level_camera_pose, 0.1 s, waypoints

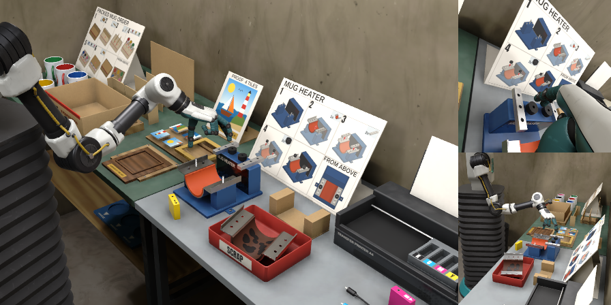R -61 805 1556, 18 98 -7, 98 -17 13, 96, tips 15 -12 123, 24 106 124, 6 106 125, -10 40 66, -21 39 59. Base. Camera 952, 0 48 88, 100 0 0
R485701639518598493598483513096t500500500i500500500m500500500r500500500l500500500 B500500500

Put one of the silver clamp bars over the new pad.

R492701643509600498591493540096i500500501r500500499
